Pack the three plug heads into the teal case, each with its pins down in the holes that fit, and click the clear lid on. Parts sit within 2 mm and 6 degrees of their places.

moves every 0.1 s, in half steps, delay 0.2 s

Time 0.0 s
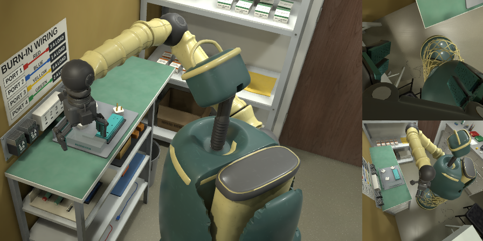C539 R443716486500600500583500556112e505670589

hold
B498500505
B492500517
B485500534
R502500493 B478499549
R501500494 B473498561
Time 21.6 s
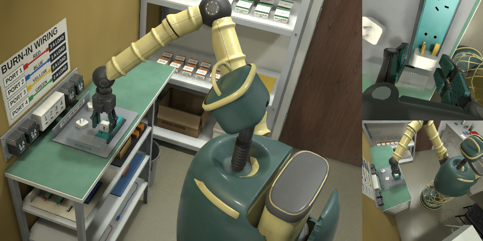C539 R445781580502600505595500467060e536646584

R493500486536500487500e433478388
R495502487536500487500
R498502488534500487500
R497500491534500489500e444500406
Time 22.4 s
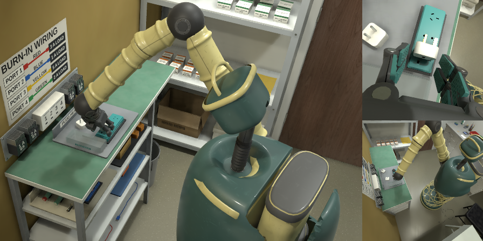C539 R444782576518583553595500468060e511642542

hold
hold
hold
R502502506
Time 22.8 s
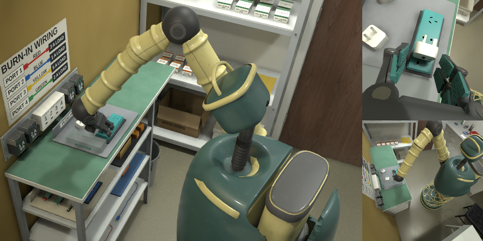C539 R444781576519582554595500467060e510642541

R504506511
hold
hold
hold
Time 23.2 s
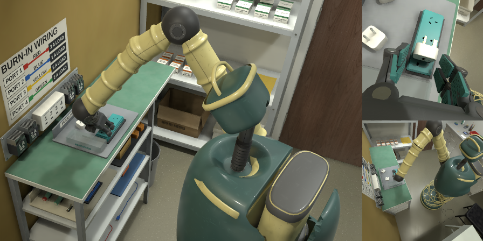C539 R444782577519582554595500467060e510642542

hold
hold
hold
R502500499502502499460
R502500499502502499460
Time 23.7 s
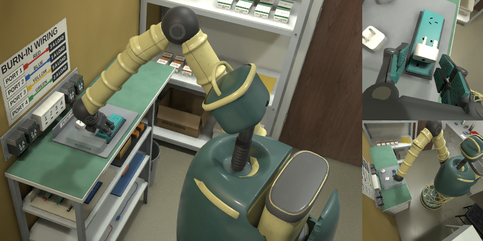C539 R444782577519582554595500468060e510642541

R500500500500500500460
R500498500500500500460
R500500500500500500490
R500500500500500500490
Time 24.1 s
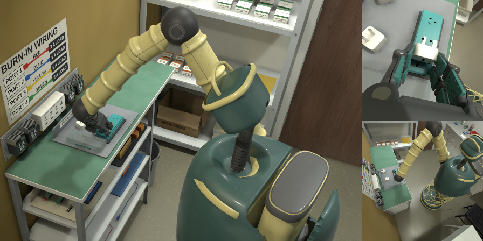C539 R444782577519581555594500467041e510643541

R500488500491500503490
R501466504476500509500
R505454507466500513500e587478608
R505458507462500514500e592490622
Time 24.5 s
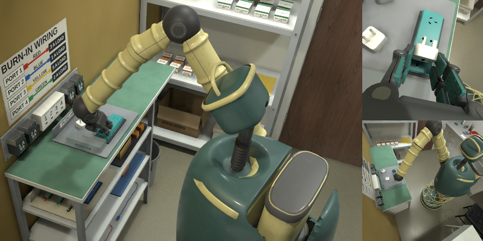C539 R444779577517586548594500467041e516640547

R502470506462500512500e584506618
R500480504462498512500e577518616
R502488506462500514500e572528614
R502494506462500514500
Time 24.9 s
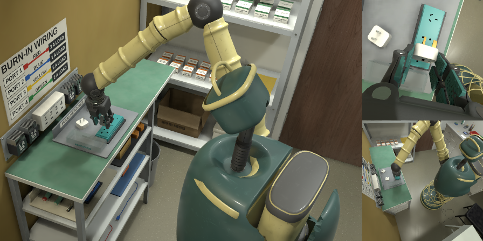C539 R444772578509596526594500467041e530639566

R502498506462500512500
R501500504462500512500
R503502503461500515500e563566607
R504502505461500515500
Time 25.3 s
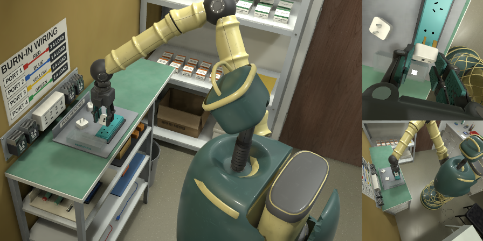C539 R445771580499600495594500467041e547649594

R502504506462500514500
R500502504462500514500
R501502504462500512500e553590585
R503504503462498512500
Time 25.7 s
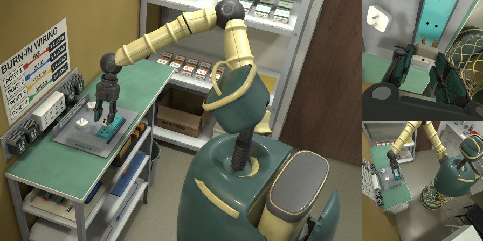C539 R445772580490595472594500467041e556660609

R504506505461498515500
R501506504461500515500
R501506502462500514500
R501508502462500514500
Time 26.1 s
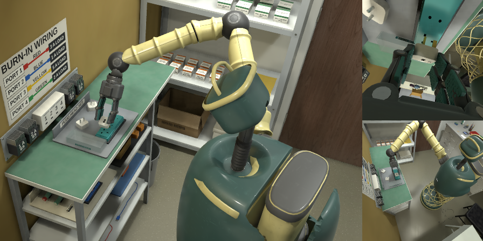C539 R446772581480580443595500468041e569684629

R501508502464500511500
R501508504471500509500
R501506502481500507500
R501502497489500504500e511532513
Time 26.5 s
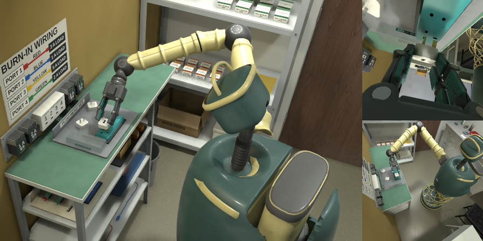C539 R446774582475562426595500468041e574700637

R501500497
hold
hold
R497500497
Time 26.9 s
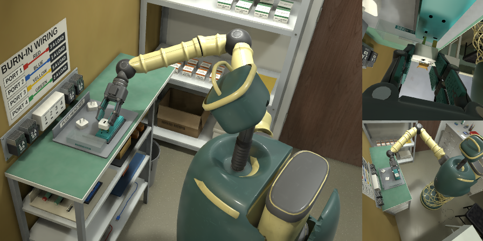C539 R446774582473557423595500468041e575704638

R497502497
R497504497
R499506498
R501508497
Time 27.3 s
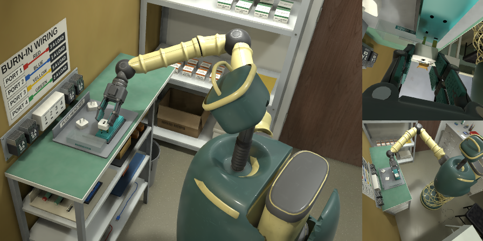C539 R446775582474558423595500468041e575704638

R502512499
R500518500
R499522498
R499522498
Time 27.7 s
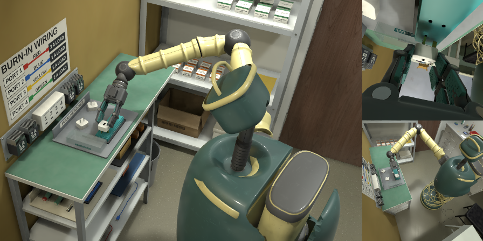C539 R446778582474558423595500468041e574705639

R499520498
hold
hold
R500502500
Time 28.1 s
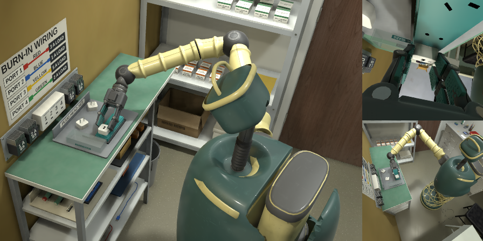C539 R446781582474558423595500468041e573707639

hold
R500502500500502500514
R500502500500502500512
hold
hold
